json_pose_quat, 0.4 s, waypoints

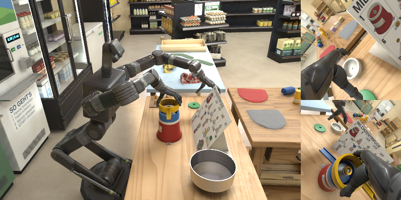R 438 2 225, 0 0 -100, 90 44 0, 96, tips 14 -21 118, 21 113 120, 4 112 123, -12 108 121, -28 101 104. L 652 337 138, -1 0 -100, -99 15 1, 96, tips 15 30 113, 21 -123 113, 4 -124 113, -13 -125 110, -29 -120 89. Base. Camera 678 -1235 922, -24 85 -47, 97 25 -4
{"right": {"position": [0.438, 0.002, 0.225], "rotation": [0.001, 0.528, 0.849, 0.000], "gripper": 0.096, "thumb": [0.014, -0.021, 0.118], "index": [0.021, 0.113, 0.120], "middle": [0.004, 0.112, 0.123], "ring": [-0.012, 0.108, 0.121], "little": [-0.028, 0.101, 0.104]}, "left": {"position": [0.652, 0.337, 0.138], "rotation": [0.002, 0.651, -0.759, -0.003], "gripper": 0.096, "thumb": [0.015, 0.030, 0.113], "index": [0.021, -0.123, 0.113], "middle": [0.004, -0.124, 0.113], "ring": [-0.013, -0.125, 0.110], "little": [-0.029, -0.120, 0.089]}, "base": [0.000, 0.000, 0.000]}

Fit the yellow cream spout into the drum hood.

{"right": {"position": [0.438, 0.002, 0.224], "thumb": [0.012, -0.015, 0.120], "index": [0.020, 0.104, 0.124], "middle": [0.005, 0.106, 0.124], "ring": [-0.011, 0.104, 0.122], "little": [-0.028, 0.103, 0.103]}, "left": {"position": [0.713, 0.379, 0.095], "rotation": [0.000, 0.645, -0.764, -0.002], "thumb": [0.015, 0.030, 0.112], "index": [0.021, -0.124, 0.112], "middle": [0.004, -0.125, 0.114]}}
